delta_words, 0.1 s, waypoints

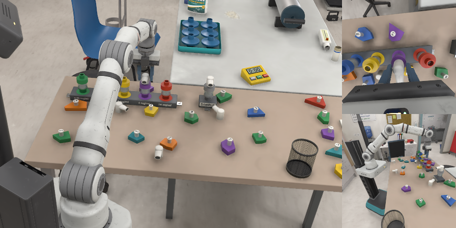R -54 985 1639, 0 100 0, 100 0 -6, 38. Base. Camera 1109, 3 58 81, 100 -5 0

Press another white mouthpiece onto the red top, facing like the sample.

R down 1 tipaway 0 B500500500
